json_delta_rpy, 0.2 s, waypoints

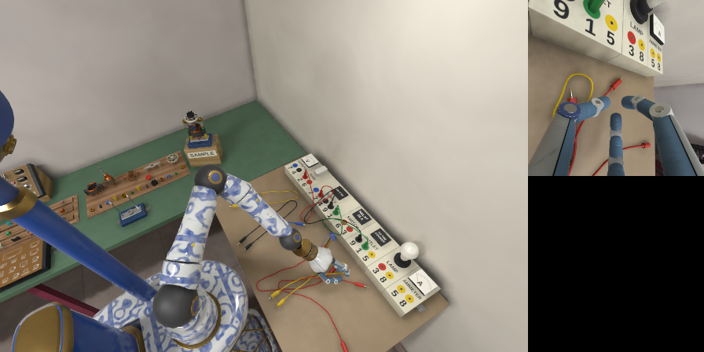R 556 -87 71, 50 -54 -67, -40 -84 37, 20, tips 0 -18 147, 16 9 147, -16 9 146. Base. Camera 233 -305 1052, 24 60 -76, 88 -47 -10

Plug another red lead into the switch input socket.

{"arm": {"position": {"x": 1.5, "y": -2.8, "z": -7.2}, "rotation": {"roll": 0.0, "pitch": 0.1, "yaw": 0.3}, "grip": 0.15, "thumb": {"thumb_x": 0.0, "thumb_y": -0.8, "thumb_z": -0.3}, "index": {"index_x": 0.2, "index_y": 0.2, "index_z": 0.1}, "middle": {"middle_x": -0.7, "middle_y": 0.3, "middle_z": 0.2}}, "base": {"forward": 0.0, "left": 0.1, "turn_left": 0.0}}
